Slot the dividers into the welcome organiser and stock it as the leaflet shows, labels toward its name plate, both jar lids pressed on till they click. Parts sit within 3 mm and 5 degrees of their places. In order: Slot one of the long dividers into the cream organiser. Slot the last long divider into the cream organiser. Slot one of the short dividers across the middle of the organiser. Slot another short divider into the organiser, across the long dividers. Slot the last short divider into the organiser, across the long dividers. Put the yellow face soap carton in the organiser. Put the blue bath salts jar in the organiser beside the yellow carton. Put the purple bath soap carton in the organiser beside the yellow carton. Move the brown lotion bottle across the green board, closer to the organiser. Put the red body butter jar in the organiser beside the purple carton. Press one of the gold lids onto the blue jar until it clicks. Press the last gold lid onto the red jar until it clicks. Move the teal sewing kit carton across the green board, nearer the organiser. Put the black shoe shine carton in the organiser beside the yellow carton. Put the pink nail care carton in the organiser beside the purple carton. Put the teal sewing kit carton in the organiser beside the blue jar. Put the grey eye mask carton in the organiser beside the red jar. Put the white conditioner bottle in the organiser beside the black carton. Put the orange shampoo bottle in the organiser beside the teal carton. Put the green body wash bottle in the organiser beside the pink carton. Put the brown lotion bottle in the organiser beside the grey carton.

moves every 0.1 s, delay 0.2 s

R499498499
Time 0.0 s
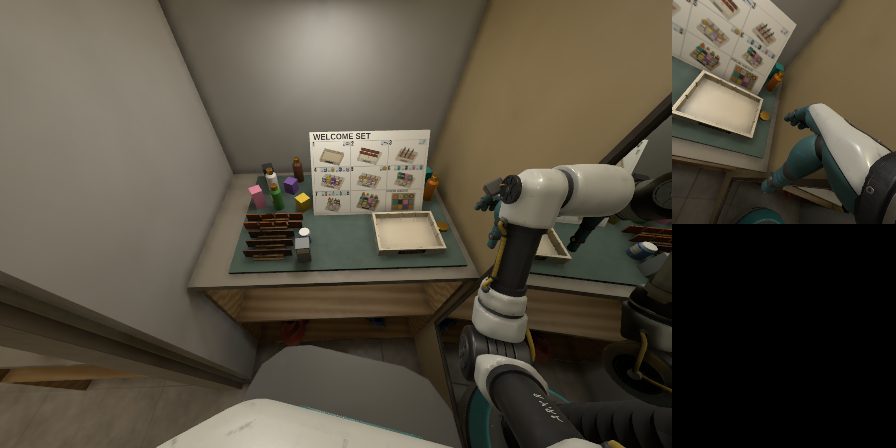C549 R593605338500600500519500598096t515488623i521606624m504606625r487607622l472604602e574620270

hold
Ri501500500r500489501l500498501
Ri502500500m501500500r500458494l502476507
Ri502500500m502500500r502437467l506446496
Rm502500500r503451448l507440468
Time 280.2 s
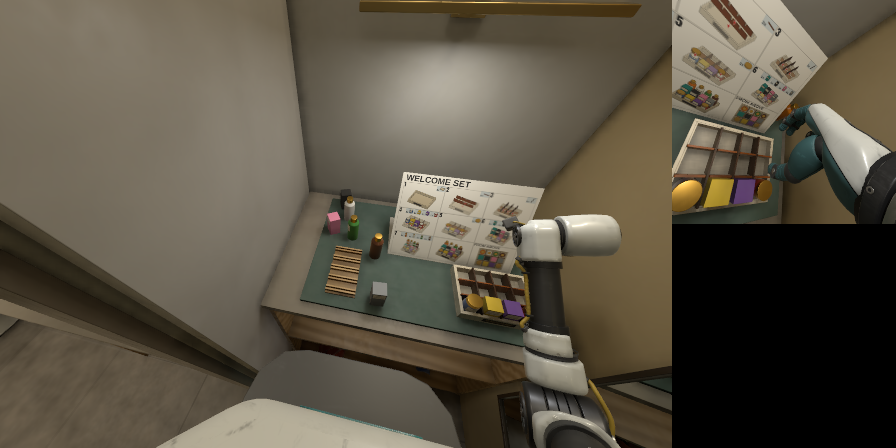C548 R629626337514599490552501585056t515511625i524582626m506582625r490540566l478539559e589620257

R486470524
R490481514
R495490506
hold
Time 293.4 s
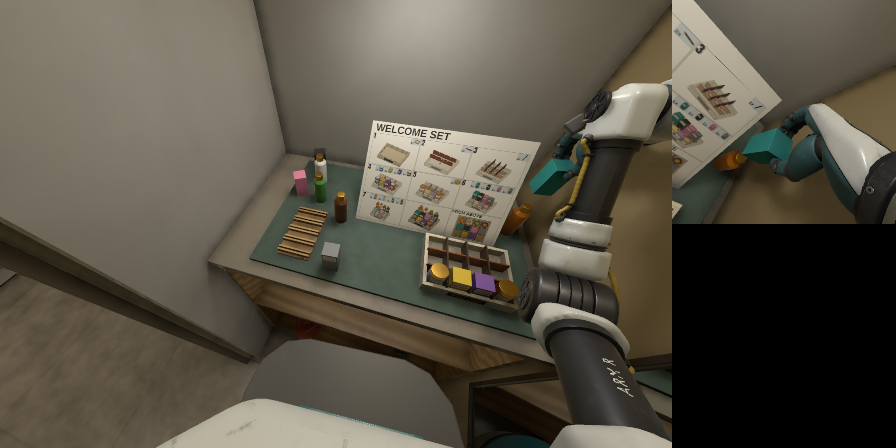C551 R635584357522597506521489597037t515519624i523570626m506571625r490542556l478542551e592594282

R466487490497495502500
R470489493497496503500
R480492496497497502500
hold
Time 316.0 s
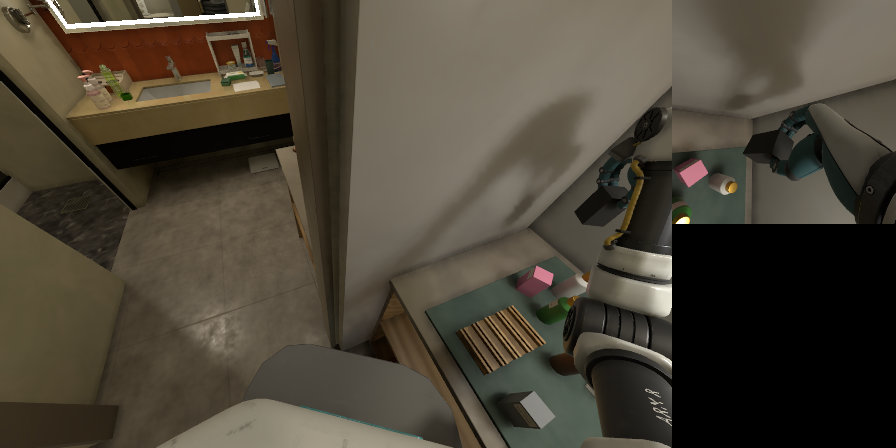C550 R649583339531595492523501597039t515519625i523573625m506573625r490543556l478541551e605595272

R498476499e499477497
R499477499e500477497
R499478499e500477497
R499482499e500480495
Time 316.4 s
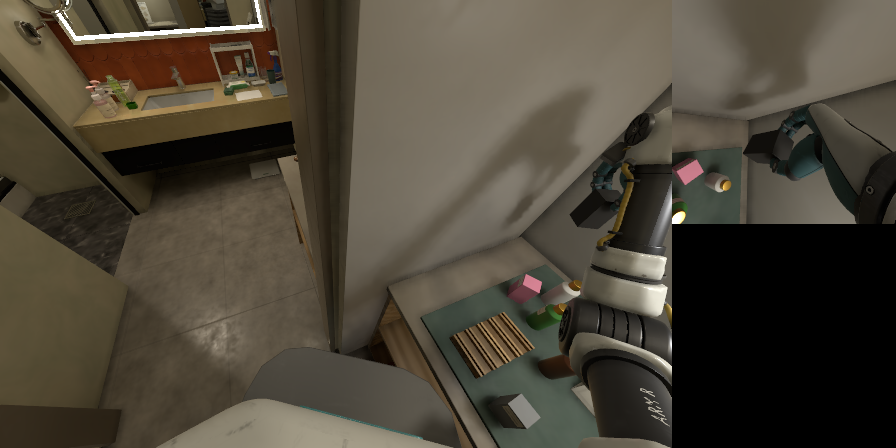C549 R649584341531595492523501597039t515519625i523573625m506573625r490543556l478541551e604594274

R498489499e500487495
hold
hold
hold
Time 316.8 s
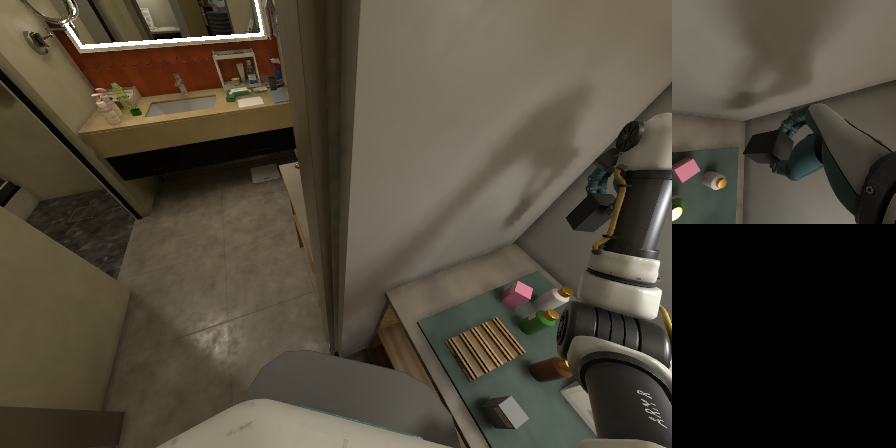C548 R649586342531595491523501597039t515519625i523573625m506573625r490543556l478541551e604595274

hold
hold
B500500499
B500500494
R499497499 B499501486
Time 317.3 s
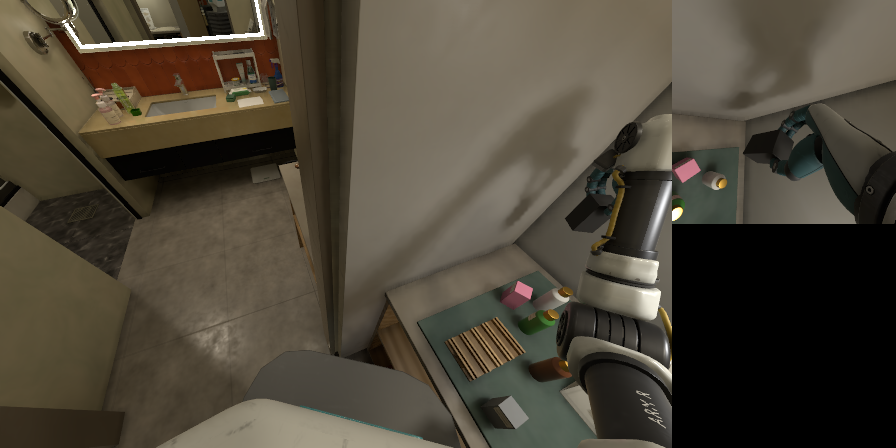C548 R649586342531595491523501597039t515519625i523573625m506573625r490543556l478541551e604595273

B499501476
B498502467
B498502457
B497502448
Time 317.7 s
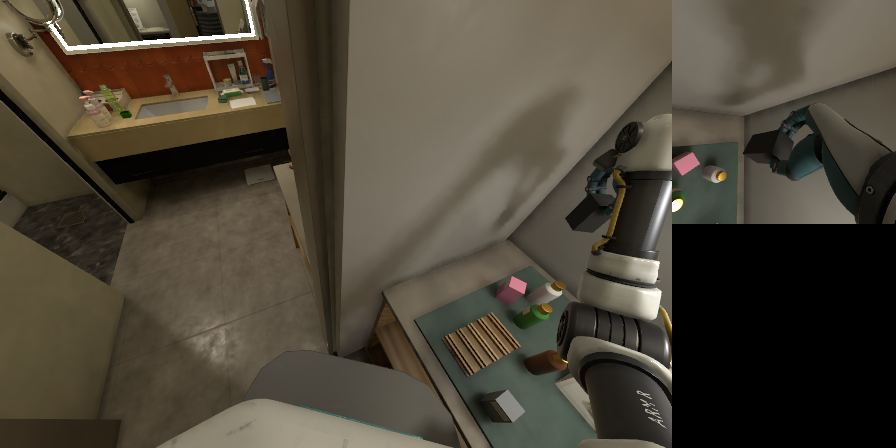C548 R649586342531595491523501597039t515519625i523573625m506573625r490543556l478541551e604595273

B497503442
B496503436
B496503429
B496504423
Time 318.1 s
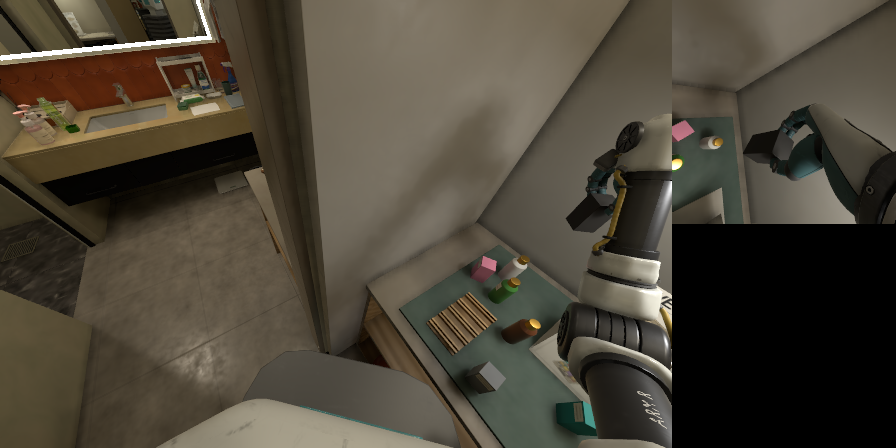C548 R649586342531595492523501597039t515519625i523573625m506573625r490543556l478541551e604595273

B496504421
B496504420
B496504417
B496504418
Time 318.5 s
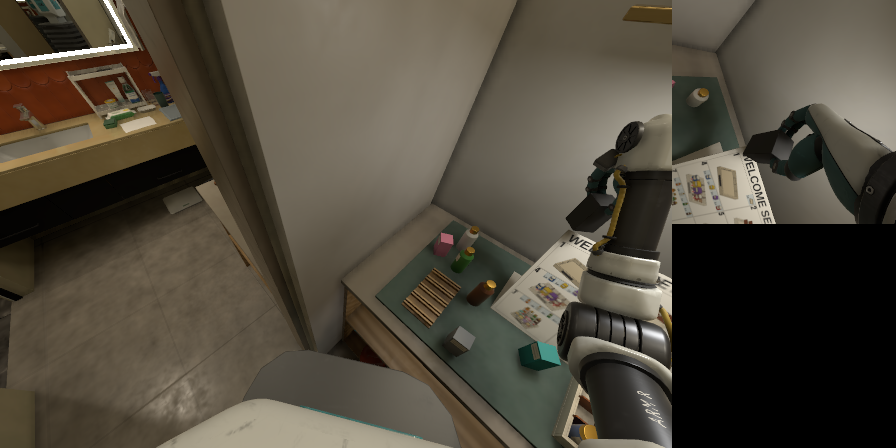C548 R649586342531595492523501597039t515519625i523573625m506573625r490543556l478541551e604595273

B496504419
B496504421
B496504426
B496503430
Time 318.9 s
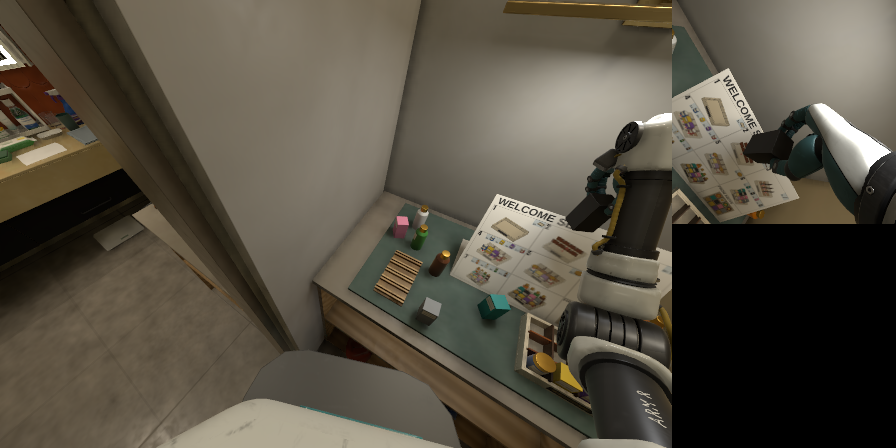C548 R649586342531595492523501597039t515519625i523573625m506573625r490543556l478541551e605595270

B496503436
B497503442
B498503450
B498502459
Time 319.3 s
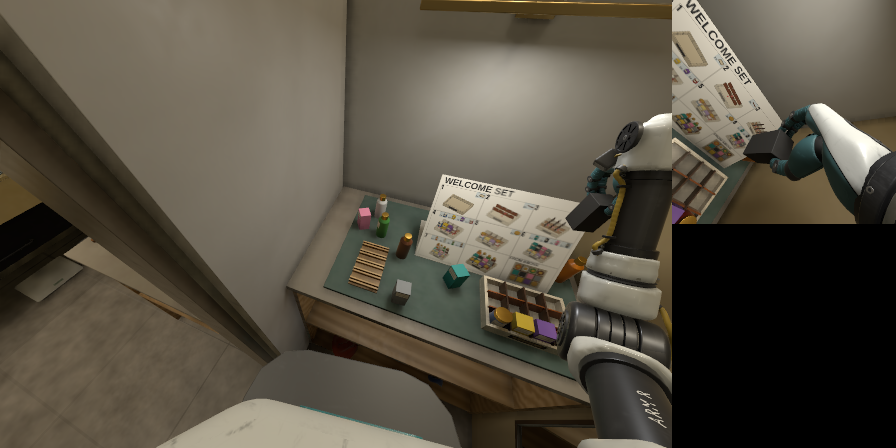C548 R649586342531595492523501597039t515519625i523573625m506573625r490543556l478541551e605595271

B498501468
B499501477
B499501487
hold
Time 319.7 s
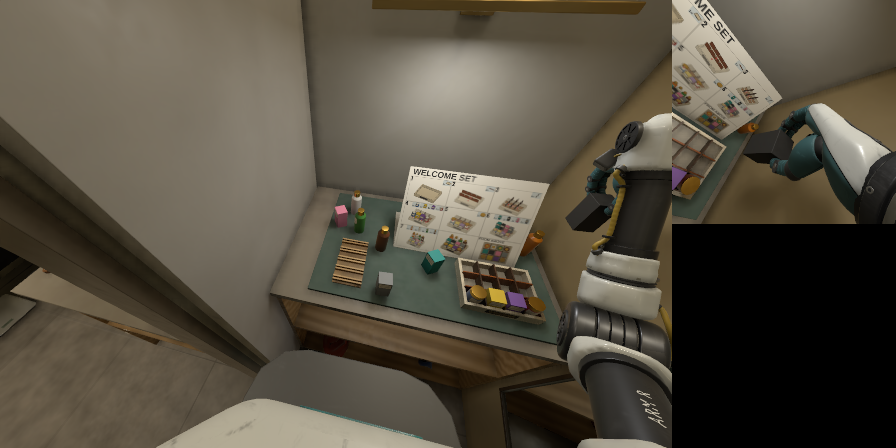C548 R650586342531595492523501597039t515519625i523573625m506573625r490543556l478541551e604595273

hold
hold
hold
hold
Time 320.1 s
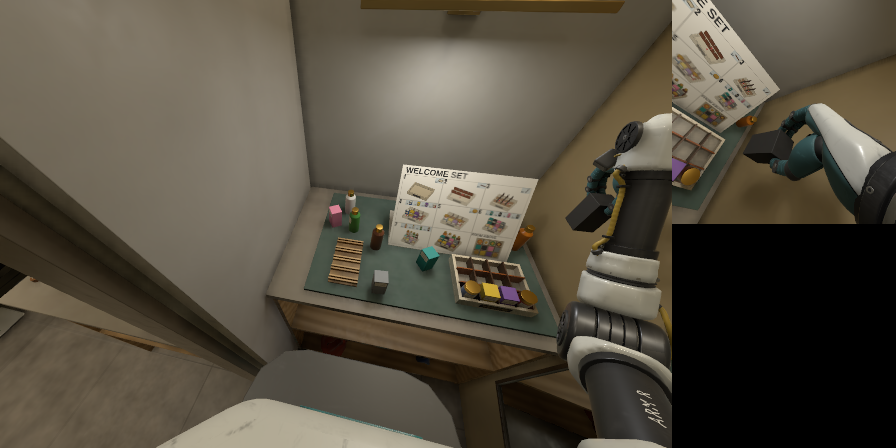C548 R650586342531595492523501597039t515519625i523573625m506573625r490543556l478541551e604595273

hold
R496507498501507500500
R494518498501514501500
R490529498501521502500
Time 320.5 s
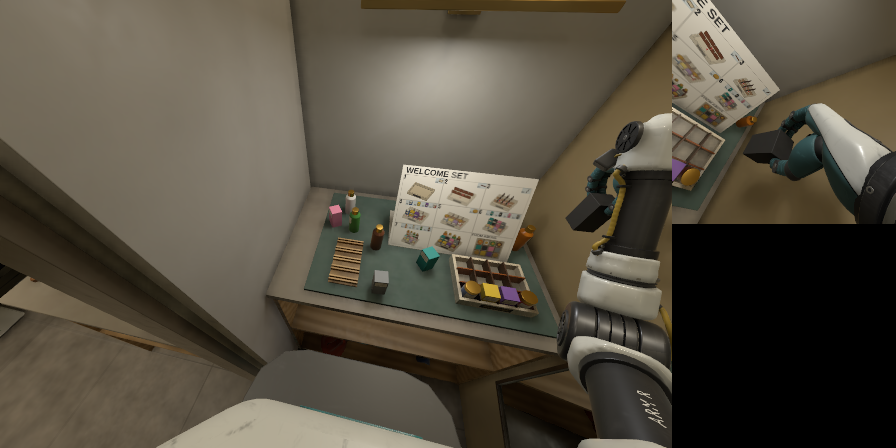C548 R649587342531595491525501597039t515519625i523573625m506573625r490543556l478541551e604596273

R489533498501525501500
R487536498501528501500
R487536498501528500500
R486536497501528500500
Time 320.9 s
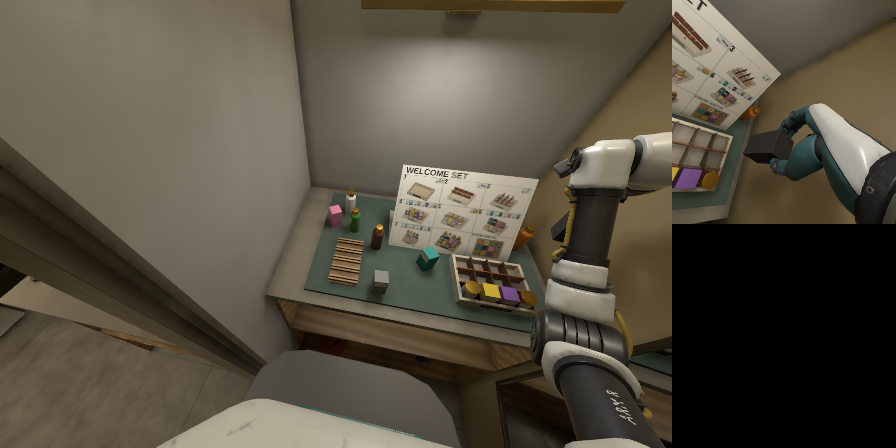C548 R646598341526595485551500586039t515519625i523573625m506573625r490543556l478541551e598602274

R485536497501528500500
R484535497501529500500
R483534498501528500500
R481533498500528500500
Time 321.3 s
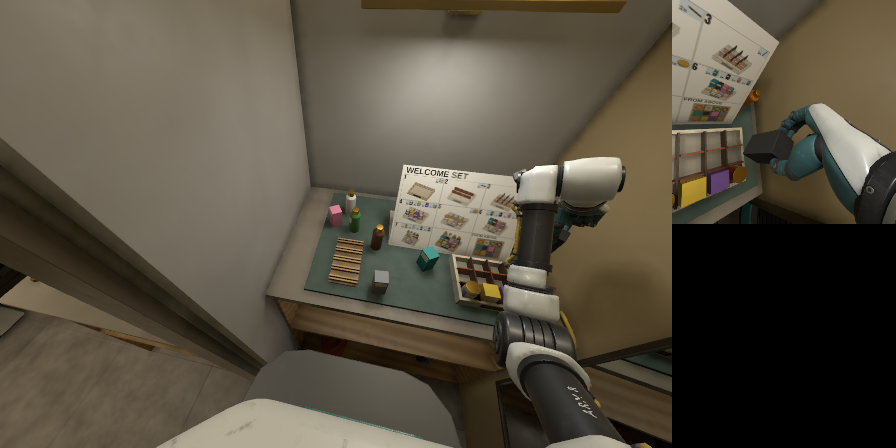C548 R641613340517596478580499560039t515519625i523573625m506573625r490543556l478541551e587610275

R480532499500528500500
R478532499500529500500
R478531498500528500500
R478530498500528500500
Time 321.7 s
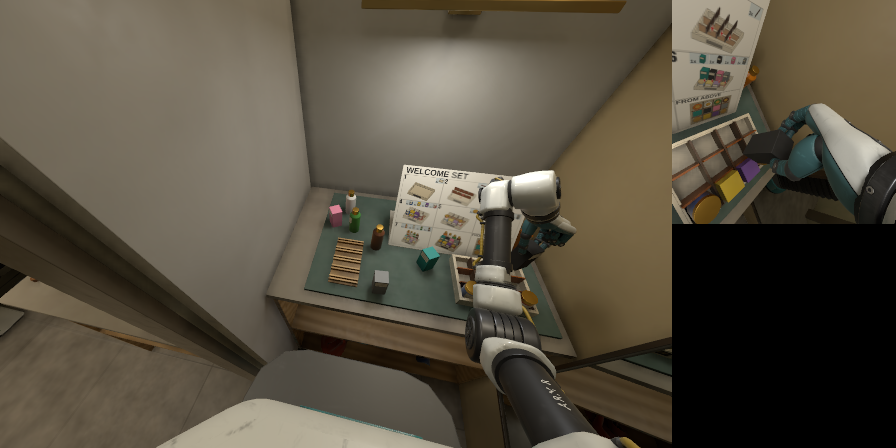C548 R634628339507596474597500525039t515519625i523573625m506573625r490543556l478541551e577613279

R479530498500526500500
R484528498499520500500
R490523499499513501500
R496513499
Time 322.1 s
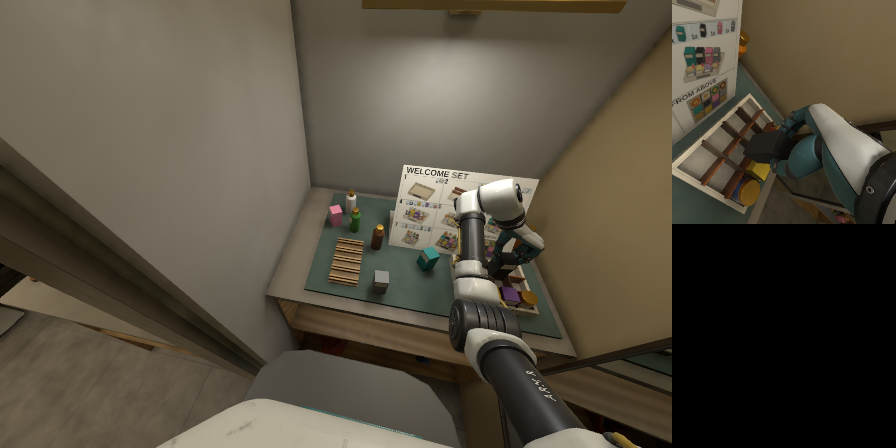C548 R625640339497596473599500489039t515519625i523573625m506573625r490543556l478541551e570612283

R498504499501502500500
hold
hold
hold
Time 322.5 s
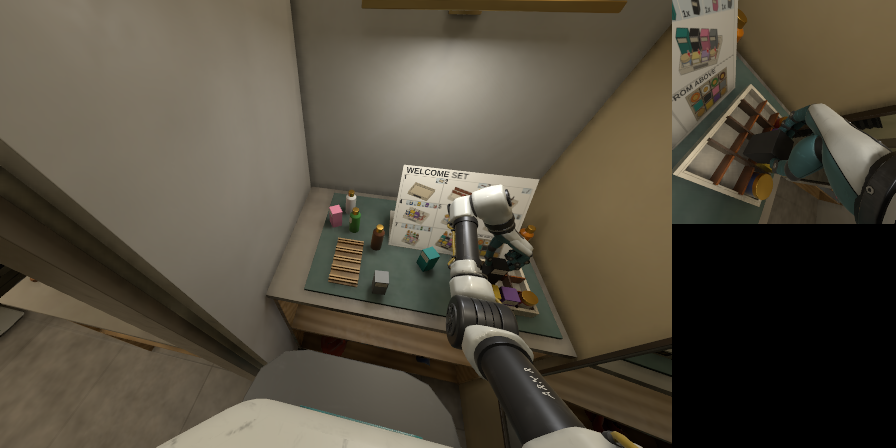C548 R624646338495596473598500480039t515519625i523573625m506573625r490543556l478541551e569611284

hold
R499498500
R500498500
hold
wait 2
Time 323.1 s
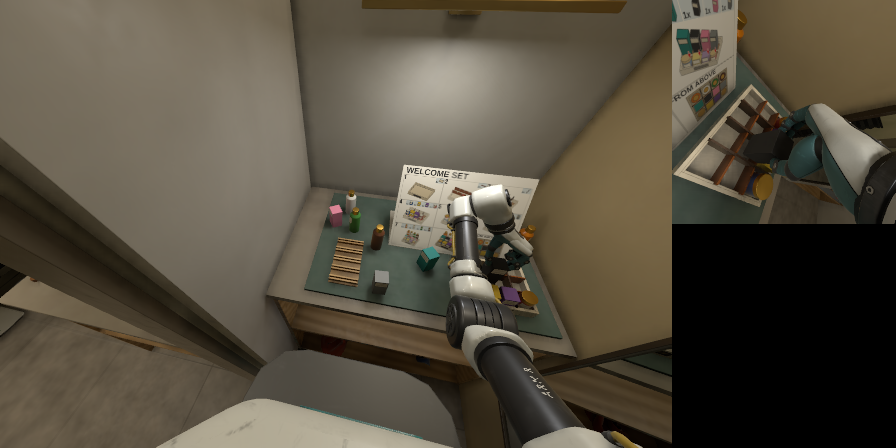C548 R624646339495596473598500480039t515519625i523573625m506573625r490543556l478541551e569611284

R499504499
R499510500500501501500
R499516500
R499516500500500500500
R499516499
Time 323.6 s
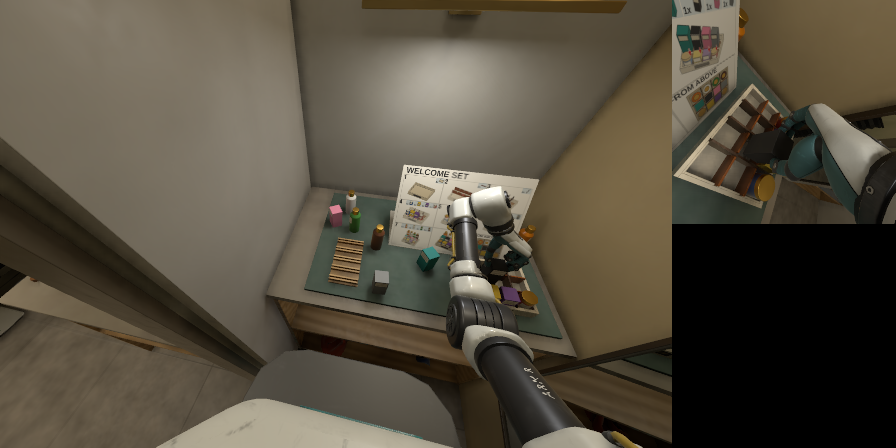C548 R624648339494596473598501480039t515519625i523573625m506573625r490543556l478541551e569611284

R499514499
R499510499
R498507499
R498503499
